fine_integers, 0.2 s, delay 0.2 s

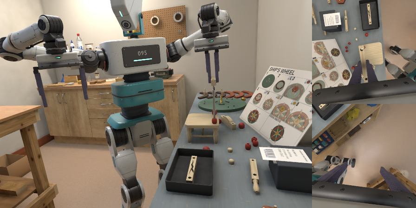R 285 -389 246, 0 0 -100, 0 -100 0, 128. L 468 158 254, 7 0 -100, -69 -72 -4, 17. Base. Camera 1090 -437 392, -86 44 -25, 48 87 -9
28467,-38924,24593,31413,9,14,12800,46802,15830,25422,-28936,11605,-961,1674,0,0,0

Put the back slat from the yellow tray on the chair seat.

28485,-38925,24583,31411,9,9,12800,46666,15828,24217,-28890,11647,-918,0,2,-1,-3
